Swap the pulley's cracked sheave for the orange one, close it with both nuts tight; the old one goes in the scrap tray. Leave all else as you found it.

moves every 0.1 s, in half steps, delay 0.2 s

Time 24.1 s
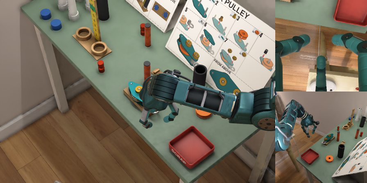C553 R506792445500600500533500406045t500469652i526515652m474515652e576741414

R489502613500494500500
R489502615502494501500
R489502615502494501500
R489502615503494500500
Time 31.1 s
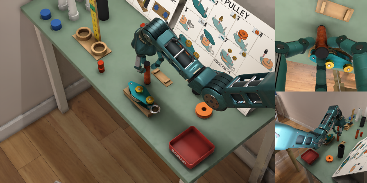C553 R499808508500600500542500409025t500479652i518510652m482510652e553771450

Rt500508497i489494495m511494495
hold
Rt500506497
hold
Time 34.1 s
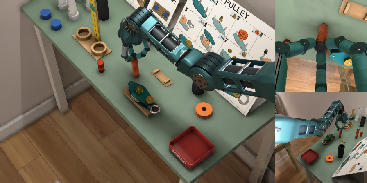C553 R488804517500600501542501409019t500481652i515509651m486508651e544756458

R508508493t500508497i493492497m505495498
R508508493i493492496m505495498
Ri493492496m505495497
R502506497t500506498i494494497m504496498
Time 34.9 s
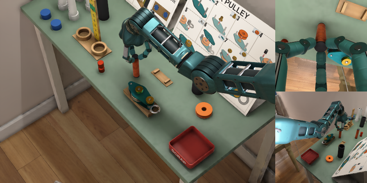C553 R489804516500600500542500409020t500481652i516509652m486508651e545759457

Rt500498500i502501500m498501500
Rt500494500i506503500m494503500
Rm494504501
Rm494503501
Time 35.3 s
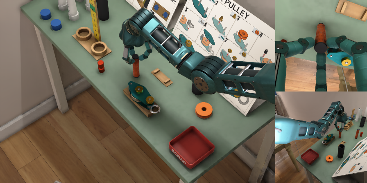C553 R489805516500600500542500409025t500478652i518510652m484510651e545759456

Ri503502501
Rt500499501
hold
hold
hold
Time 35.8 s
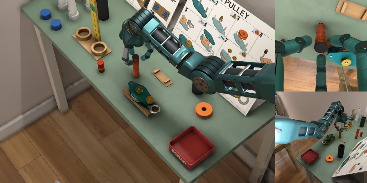C553 R489805516500600500542500409038t500472653i524514653m477513652e545759456

hold
R500492500
R500484500
R501468498
R501460496500504500500t500498500i502501500m497502501
R501466486500520500500
R502482474500536500500i502501500
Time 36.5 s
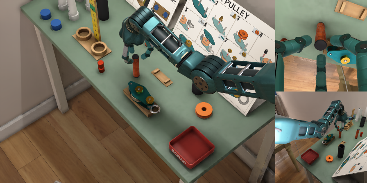C553 R489802516500600500542500409038t500472653i524514653m477513652e545758457

R505502458498554499500m499501500
R505514448498568499500
R506520444500574500500
R506522444501576498500
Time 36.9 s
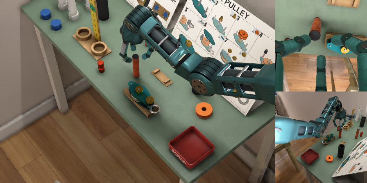C553 R490798511500600500520500402042t500471653i526515653m475515653e543759454

R506524444500576497500
R506524444498576499500
R505524448498570499500
R504526455498562499500
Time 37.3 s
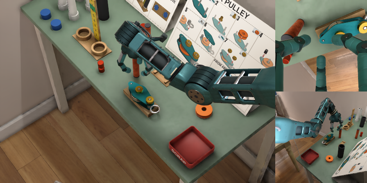C553 R491802499500600500467500406043t500471653i526515653m474515653e539760447

R503530470498542499500
R503536482500524500500
R500538493500510500500
R500538497
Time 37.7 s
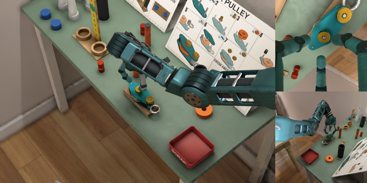C553 R492807490500600500431500428043t500471653i526515653m474515653e536759445

R500528500
R502518501500502500500t500504500i497498500m503498500
R502508501500518500500t500504499i496498499m504498499
R500502500500538500500t500507498i492495497m508495497
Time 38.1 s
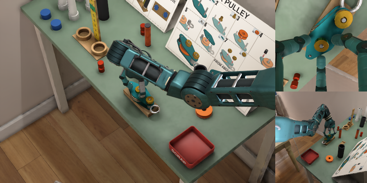C553 R492815489500600500428500431043t500471653i526515653m474515653e537760444

R500500500500548500500t500501500i499499500m501499500
R500500500500546500500
R500500500500528500500
hold
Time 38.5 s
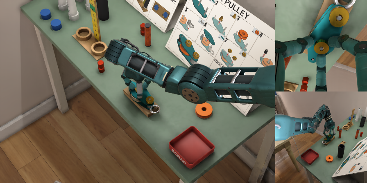C553 R492816489500600500414500448030t500476652i520512651m480512651e534755446

R500498500498502499500
hold
R500500500500500500500
hold
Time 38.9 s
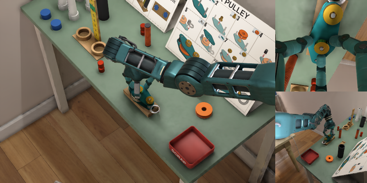C553 R492816489500600500408500460035t500475653i522513652m478513652e532750448

hold
hold
hold
Rt500505500i496498500m504498500
hold
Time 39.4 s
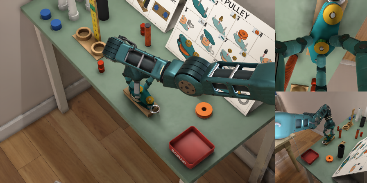C553 R492816489500600500408500460035t500475653i522513652m478513652e532750448

Rt500505500i496498500m504497500
Rt500501499i499499499m502499499
Rt500504498i494497497m506497497
Rt500506497i492495496m507496496
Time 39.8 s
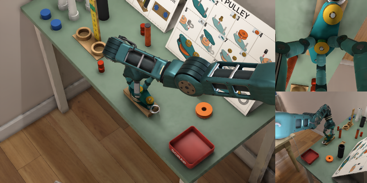C553 R492816489500600500408500460026t500479653i519511653m482511653e532750448

Rt500505499i494497498m505497498
R499498502t500505499i493496498m506497498
Rt500506498i492495497m507496497
Rt500507497i491495496m508495496
Ri490494495
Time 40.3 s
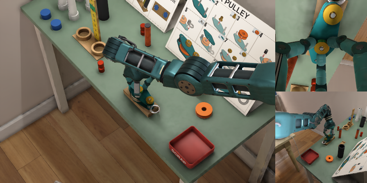C553 R492816489500600500408500460023t500481652i518510652m483510652e532750448

hold
R500498500499490502500m508495496
R500498500499470502500t500507497
R500500500500444500500m509495496
R500500500500420500500i489494495
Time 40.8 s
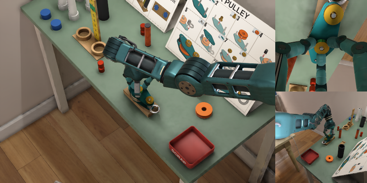C553 R492816489500600499410499455023t500481652i518510652m483510651e532751448

R500500500502406501500t500508497
R500500500502400501500t500508496i488493494m510494495
R502500501500400500500t500509495i487492493m511494494
R502500501500400500500
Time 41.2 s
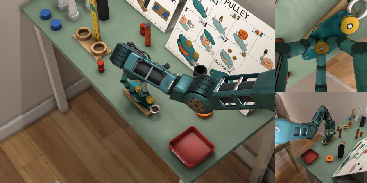C553 R492816489500600499449499414022t500482652i518510652m483510651e539763443

R502500501500400500500t500509496m512494494
R503498500502400501500
R502498501502410501500
R502500501500428500500
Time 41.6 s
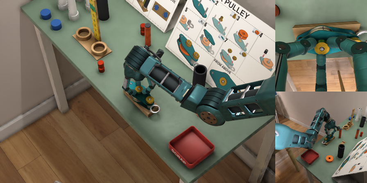C553 R492816489501600499518499402022t500482651i517510652m483510651e548774439

R502500501500454500500
hold
R502498501
hold
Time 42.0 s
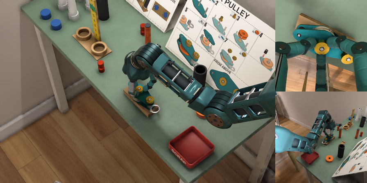C553 R492816489500600500558500419022t500482651i517510652m483510651e554778439

R502498501500500500500
hold
hold
R500500500498502499500t500504498i493496497m506497497
R500500500498506499500t500501500i499500500m501500500
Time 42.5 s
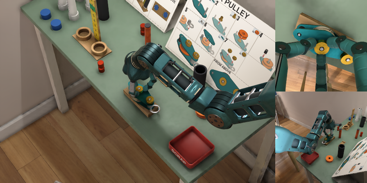C553 R492816489500600500559500419022t500482651i517510652m483510651e554778439

R500500500500522500500t500499500i501500500m499500500
R502500501500544500500t500498500i501501500m499501500
R500500500500570500500t500498500i502501500m499501500
R500500500498588499500t500498500i502501500m498501500
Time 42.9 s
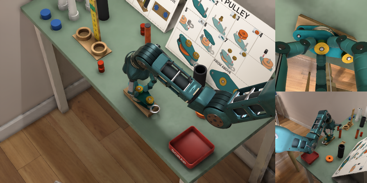C553 R492816489500600500550500413025t500480652i519511652m482511652e554777439

R498500499500598500500
R500500500500600500500t500498500
R498500499500600500500t500497500i501501500m499501500
R500498500501600498500t500502500i498499500m502499500
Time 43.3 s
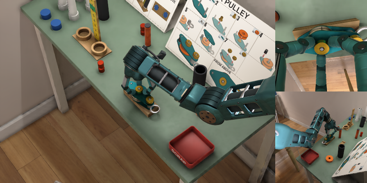C553 R492816489500600499490499401029t500478652i520512652m480512652e547773439

R500498500501600498500i496498500m503498500
R499500502500598500500
R499500502500582500500t500500501i499499500m501499500
R502498501498560499500t500504499i495497498m505497498
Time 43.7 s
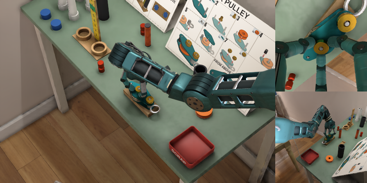C553 R492816489499600500427500431026t500479652i519511652m481511652e538762443

R502498501498530499500t500508496i489494494m510494495
R500498500500504500500t500508496i489493494m510494495
R500498500500480500500t500505498i491495496m507496497
R500498500500458500500m507496497
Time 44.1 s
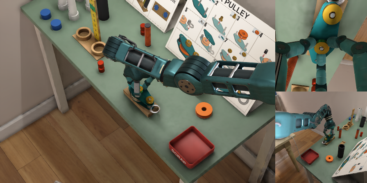C553 R492816489500600500408500461022t500481651i518510652m484509651e532750449

R499498502500430500500
R500500500500410500500i491495496
R500498500502402501500
R500498500502400501500t500507497i489494495m509495496
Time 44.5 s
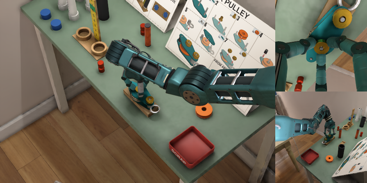C553 R492816489500600499428500431022t500481652i518510652m484509651e535757445

R500500500500398500500t500508497i488493494m510494495
R500500500500398500500t500508496m511494494
R502500501500400500500i487493493
R502500501500404500500
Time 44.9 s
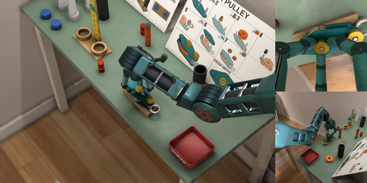C553 R492816489501600499492499400022t500481652i517510652m484509651e545771440

R502498501500420500500
R502498501500442503500t500505498i491495496m508496496
R502498501499468502500t500502500i497498499m503498499
R502498501500494500500t500499500i501500500m499500500
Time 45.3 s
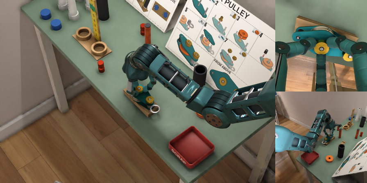C553 R492816489501600500551500414022t500481651i517510652m484509651e552777439

R502500501500522500500t500499500i501501500
R500500500500544500500t500498499i502501499m499501499
R500500500498568499500t500497500i502501500
R500500500498588499500t500498500i502501500m499501500
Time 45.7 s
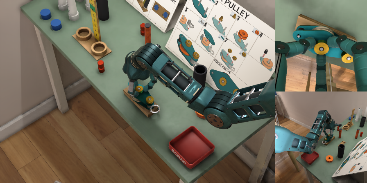C553 R492816489500600500550500413025t500480652i518511652m482511652e554777439

R500500500500598500500
R500500500500602500500
R498500499500602500500t500498500i501501500m498501500
R500500500501602498500t500500501i499499501m501500501
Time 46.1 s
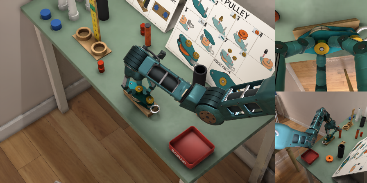C553 R492816489499600499490499400029t500478651i520512652m481511652e547773439

R500500500500600497500t500503501i497498501m503498501
R499498502498596499500t500503501m503498501
R499498502500580500500t500501500i498499499m501499499
R502498501500560500500t500504498i494496497m505497497
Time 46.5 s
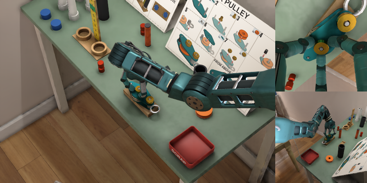C553 R492816489500600500427500431027t500479652i519511653m481511653e538761443

R503500500500530500500t500508496i488493494m510494495
R500500500500504500500t500508496i488493494m511494495
R500500500500480500500t500505498i491495496m508495497
R500498500500458500500t500505498m508495496
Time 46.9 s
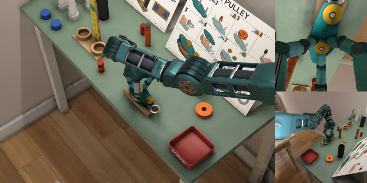C553 R492816489500600500408500461022t500481651i517510652m484509651e532750448

R500498500500430500500i491495495
R500500500500410500500t500506498i490494495
R500500500500402500500m509495496
R500498500500400500500t500508497i488493494m510494495
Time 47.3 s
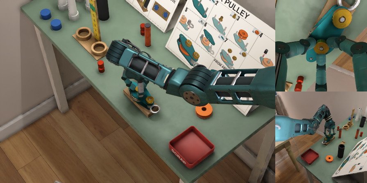C553 R492816489500600499428499430022t500481651i517510652m484509651e536758445

R500500500502400501500i487493493m512493494
R502500501502400501500t500508496
R502500501500400500500
R502500501500402500500
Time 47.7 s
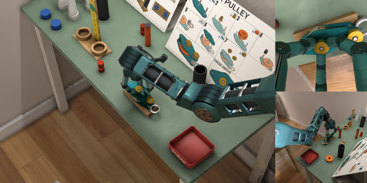C553 R492816489500600499491499400021t500481652i517510652m484509651e545770440

R502498501500418500500
R502498501502440501500
R500500503499468502500
R500498503499488502500
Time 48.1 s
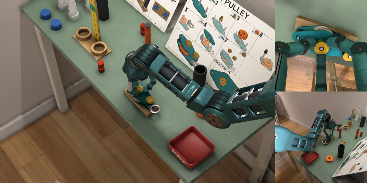C553 R492816489501600500551500414021t500481651i517510652m484509651e553777439

hold
hold
R502500501498504499500t500506498i490495496m509495496
R502500501498508499500t500502500i497498499m503498499
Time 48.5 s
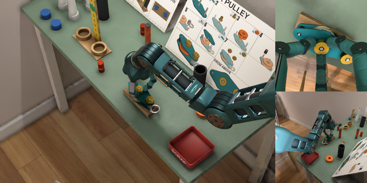C553 R492816489500600500560500420021t500482651i517510652m484509652e554778439

R500500503500524500500t500499500i501500500m499500500
R500500500500544500500i501501500
R500500500498570499500t500498499i502501499m499501499
R500500500498590499500t500497500m499501500
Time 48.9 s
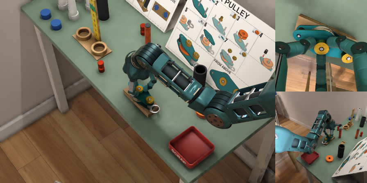C553 R492816489499600500550500413024t500480652i518510652m482510652e554778439

R500500500500600497500i502501500m499501500
R500500500501602498500t500499500
R498500499501602498500
R500500500500602500500t500501501i499499501m502499500
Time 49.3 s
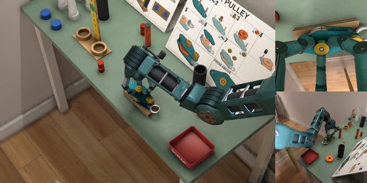C553 R492816489500600499489499401029t500478651i520511652m481511652e547773439

R499498502500600500500t500502501i497498500m503498500
R499498502500596500500t500503501i496498500
R500498500500580500500t500501500i497498499m502499499
R502498501498560499500t500505498i493496497m506496497
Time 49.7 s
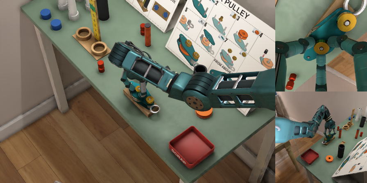C553 R492816489499600500427499432026t500479652i519511652m482510652e538761444

R502500501498532499500t500508496i489493494m511494494
R500500500500506500500t500506497i491495496m509495496
R500498500500478500500
R500498500500456500500
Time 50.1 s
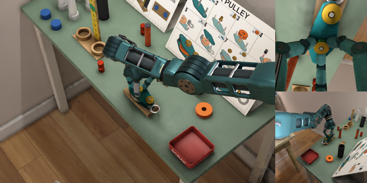C553 R492816489500600500407500462022t500481652i517510652m484509651e532749449

R500500500500430500500
R500500500500412500500m507496497
R500498500502402501500
R500498500502400501500t500506497i490494495m509495496
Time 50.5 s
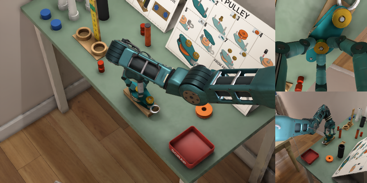C553 R492816489500600499427499431022t500481652i517510652m484509651e535757445

R502500501500400500500t500507497i489494494m510494495
R502500501500398500500t500508496i488493493m511493494
R502500501500398500500i488493494
R502498501502402501500
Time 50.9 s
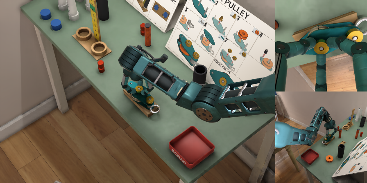C553 R492816489500600499490499401022t500481651i517510652m484509651e545770440

R502498501502420501500
R500498503502442501500t500506498i491495496m509495496
R500500503499468502500t500502500i497498499m503498499
R500498503499494502500t500499500i501500500m499500500
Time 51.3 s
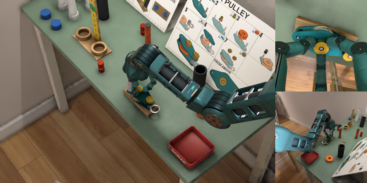C553 R492816489500600500550500413021t500481651i517510652m484509651e553777439

R500500503498522499500t500498500
R500500500498544499500t500498499i502501499m499500499
R500500500498570499500t500497500m499500500
R501502498500590500500t500499500i502501500m500500499
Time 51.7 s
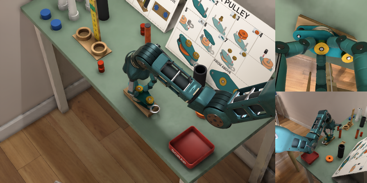C553 R492815489500600500549500413026t500480651i518511652m481511652e553777439

R498500499500598500500
R500500500500600500500m499501499
R499500502501600498500m499501500
R500500500501600498500t500500501i499500501m500500501
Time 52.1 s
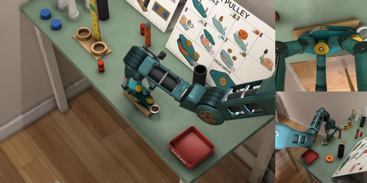C553 R492816489499600499489499401028t500478651i520512652m481511651e547773439

R498498499500600500500t500502501i497498501m502499501
R500498500500596500500t500503501
R502498501498582499500t500501500i498499499m501499500
R502498501498560499500t500504498i494497497m505497498
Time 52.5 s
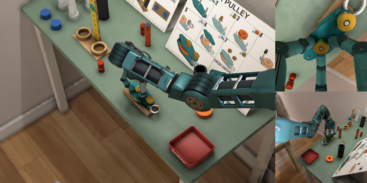C553 R492816489499600500427499432027t500479652i519511653m481511652e538762443

R500500500500530500500t500508496i489494494m510494495
R499500502500504500500t500506497i491495496m509495496
R498498499500478500500i491495496
R498498499500458500500
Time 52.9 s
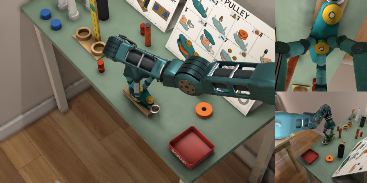C553 R492816489500600500408500462023t500481651i518510652m483510652e532750449

R498500499500432500500
R500500500500412500500
R502498501500400500500
R502500501500398500500t500506498i490494495m508495496
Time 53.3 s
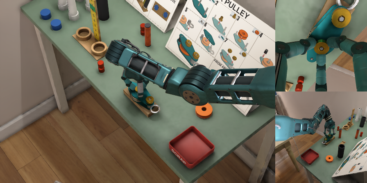C553 R492816489500600499427500432023t500481651i518510652m483510652e535757445

R502500501500400500500t500507497i488493494m510495495
R502500501502400501500t500508496i487492493m511494494
R502500501502400501500
R502498501500402500500m511494494
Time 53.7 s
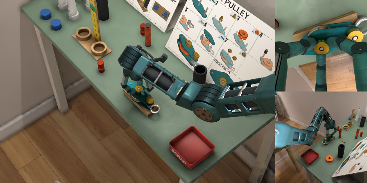C553 R492816489501600499490499401022t500481651i517510652m483510652e544770440

R502498501500420500500t500507497
R502498501499440502500i488493494
R502498501499468502500
R502500501500488500500
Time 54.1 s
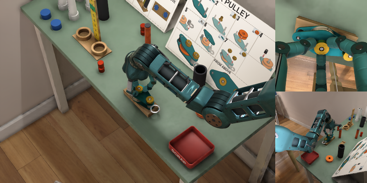C553 R492816489501600500550500413022t500482651i517510652m483510651e552777439

hold
hold
R502498501499502502500t500506498i491495496m509495496
R502498501500508500500t500502500i497498499m503498499
